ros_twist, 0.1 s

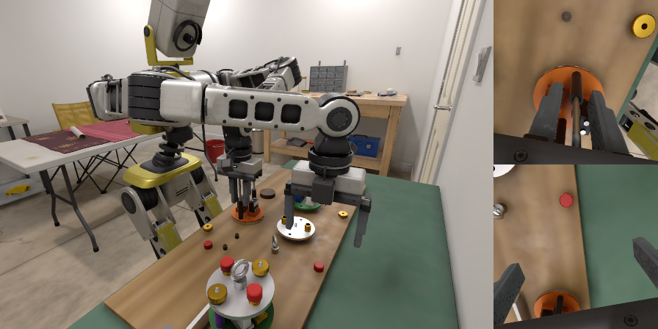R 599 -184 143, 0 0 -100, 99 12 0, 110. L 346 -85 85, 0 0 -100, -100 -7 0, 27. Base. Camera 704 -578 424, -52 77 -36, 83 55 -2

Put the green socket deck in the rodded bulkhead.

right_twist: {linear: {x: 0.000, y: 0.000, z: 0.000}, angular: {x: 0.00, y: 0.00, z: 0.00}}
right_gripper: {position: 0.110}
left_twist: {linear: {x: 0.001, y: 0.000, z: 0.070}, angular: {x: 0.00, y: 0.00, z: 0.00}}
left_gripper: {position: 0.027}
cmd_vel: {linear: {x: 0.000, y: 0.000}, angular: {z: 0.00}}
